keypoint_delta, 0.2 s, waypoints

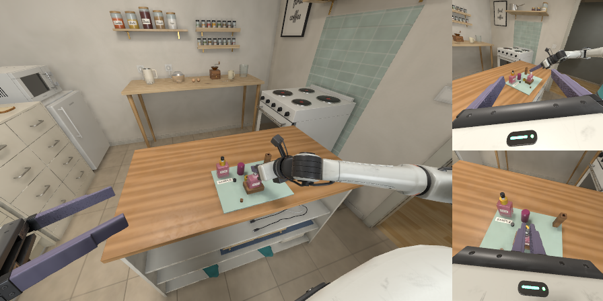R 121 423 442, -28 67 69, 93 0 37, 11. L -228 270 173, 71 10 69, 69 -29 -67, 128. Camera 1355, 0 60 80, 100 0 0

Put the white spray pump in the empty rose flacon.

R500509500504500501496500498
